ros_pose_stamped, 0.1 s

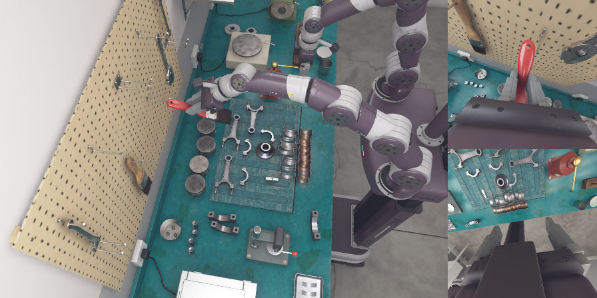R 394 -189 1362, 0 0 -100, 0 -100 0, 94. L 740 103 1454, 73 6 -68, 16 -98 9, 24. Camera 494 720 2357, 11 -47 -88, -98 -17 -4
right_pose: {position: {x: 0.3944, y: -0.1891, z: 1.3619}, orientation: {x: -1.000, y: 0.000, z: 0.001, w: 0.000}}
right_gripper: {position: 0.0940}
left_pose: {position: {x: 0.7402, y: 0.1030, z: 1.4541}, orientation: {x: 0.912, y: 0.090, z: 0.400, w: 0.009}}
left_gripper: {position: 0.0243}

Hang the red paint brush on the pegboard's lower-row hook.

right_pose: {position: {x: 0.3945, y: -0.1891, z: 1.3619}, orientation: {x: -1.000, y: 0.000, z: 0.001, w: 0.000}}
left_pose: {position: {x: 0.7431, y: 0.0938, z: 1.4530}, orientation: {x: 0.912, y: 0.090, z: 0.399, w: 0.009}}
left_gripper: {position: 0.0143}
